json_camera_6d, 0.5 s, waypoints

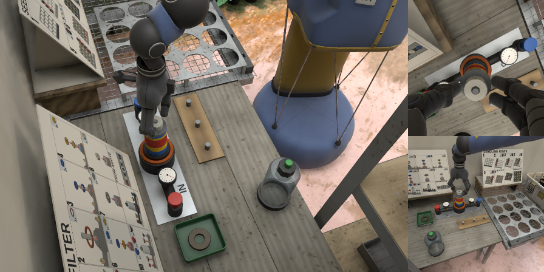R -121 -39 971, -6 56 83, 19 -81 56, 47, tips 0 -36 177, 15 34 178, -15 33 178. Base. Camera 981, 7 -56 -82
{"arm": {"position": [-0.121, -0.039, 0.971], "rotation": [-0.980, -0.193, 0.054, 0.190, -0.806, 0.560], "gripper": 0.047, "thumb": [0.000, -0.036, 0.177], "index": [0.015, 0.034, 0.178], "middle": [-0.015, 0.033, 0.178]}, "base": [0.000, 0.000, 0.000]}

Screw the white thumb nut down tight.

{"arm": {"position": [-0.122, -0.039, 0.971], "rotation": [-0.730, 0.538, -0.421, -0.680, -0.629, 0.375], "gripper": 0.047, "thumb": [0.000, -0.036, 0.176], "index": [0.015, 0.034, 0.178], "middle": [-0.015, 0.034, 0.178]}, "base": [0.000, 0.000, 0.000]}
